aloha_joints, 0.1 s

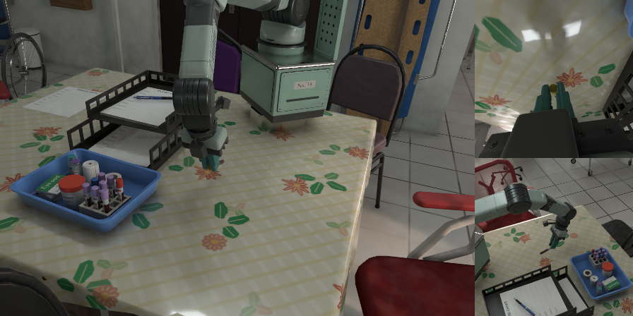R joints -29 71 28 69 -28 71 16, 372 324 823, -28 -29 -92, 71 -71 0, 13. Camera 663 1093 1316, -37 -78 -50, -92 40 5
[-0.509, 1.234, 0.485, 1.207, -0.488, 1.241, 0.276, 0.14]

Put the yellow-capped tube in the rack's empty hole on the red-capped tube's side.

[-0.461, 1.109, 0.488, 1.354, -0.523, 1.055, 0.302, 0.00]
